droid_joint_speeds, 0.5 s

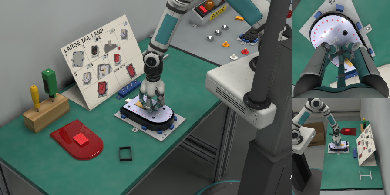R joints -45 41 120 2 20 24, 366 306 68, -1 0 -100, 95 33 -1, 13, tips 0 -15 146, 17 -6 146, 7 12 145, -8 12 145, -18 -6 146. Torso joints 780. Base. Camera -697 1049 1140, 65 -44 -62, -55 -84 2

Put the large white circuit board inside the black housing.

[0.00, 0.11, -0.04, -0.02, -0.08, 0.05, 0.90, 0.000, 0.000, 0.000, 0.000, 0.000, 0.000, 0.000, 0.000, 0.000, 0.000, 0.000, 0.000, 0.000, 0.000, 0.000, 0.000, 0.000, 0.000, 0.000]
